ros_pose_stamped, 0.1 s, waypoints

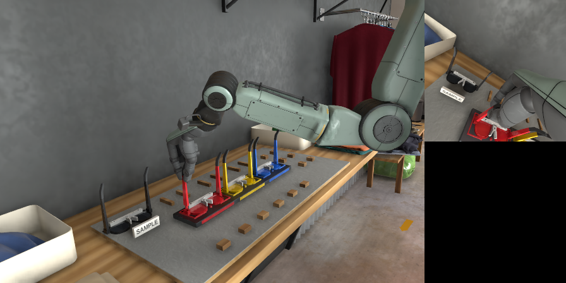R 461 432 142, 6 1 -100, 97 24 6, 0, tips 20 44 148, 22 67 150, 8 54 76, -13 52 68. Base. Camera -265 715 436, 86 -44 -26, -47 -88 -5
pose: {position: {x: 0.4611, y: 0.4318, z: 0.1423}, orientation: {x: 0.615, y: 0.788, z: 0.021, w: 0.020}}
gripper: {position: 0.0000}
thumb: {thumb_x: 0.0202, thumb_y: 0.0439, thumb_z: 0.1483}
index: {index_x: 0.0225, index_y: 0.0672, index_z: 0.1502}
middle: {middle_x: 0.0081, middle_y: 0.0542, middle_z: 0.0755}
ring: {ring_x: -0.0134, ring_y: 0.0515, ring_z: 0.0676}
base: {forward: 0.0000, left: 0.0000, turn_left: 0.000}

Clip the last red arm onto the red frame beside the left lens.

pose: {position: {x: 0.4627, y: 0.4312, z: 0.1359}, orientation: {x: 0.615, y: 0.788, z: 0.021, w: 0.020}}
thumb: {thumb_x: 0.0227, thumb_y: 0.0620, thumb_z: 0.1418}
index: {index_x: 0.0249, index_y: 0.0494, index_z: 0.1433}
middle: {middle_x: 0.0081, middle_y: 0.0542, middle_z: 0.0754}
ring: {ring_x: -0.0133, ring_y: 0.0516, ring_z: 0.0676}
base: {forward: 0.0000, left: 0.0000, turn_left: -0.001}
